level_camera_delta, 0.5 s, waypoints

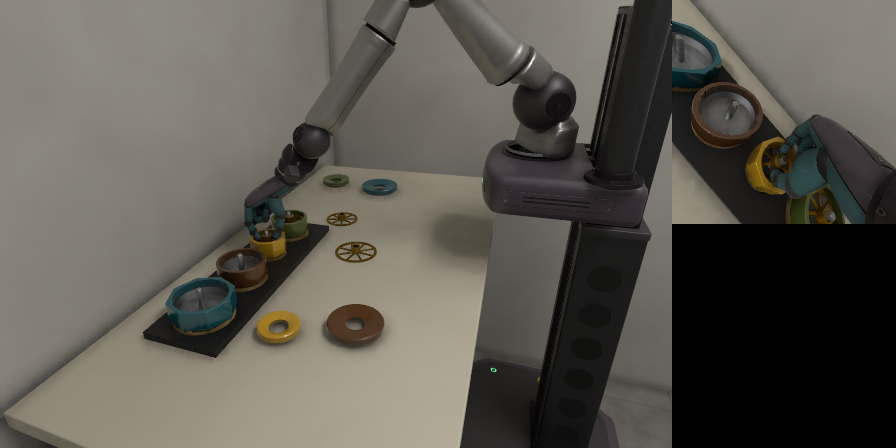R -175 425 868, -1 100 0, -100 -1 7, 15, tips 15 26 124, 15 67 125, 7 43 67, -10 43 59, -22 39 53. Base. Camera 490, -2 42 91, 100 5 0

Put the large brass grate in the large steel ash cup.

R505470505500500500504t500497500i500503500m499500506r500498506l500501505 B500501500
